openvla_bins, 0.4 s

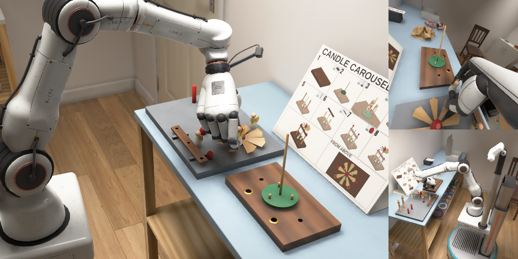R 114 39 1277, 23 86 46, -15 50 -85, 8, tips 25 45 154, 25 84 156, 9 64 89, -14 61 80, -31 59 72. Base. Camera 1609, 0 -85 -53

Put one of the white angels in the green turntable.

158 149 102 127 175 158 0 128 128 128 128 128 128 128 128 128 128 128 128 128 128 128 128 128 128
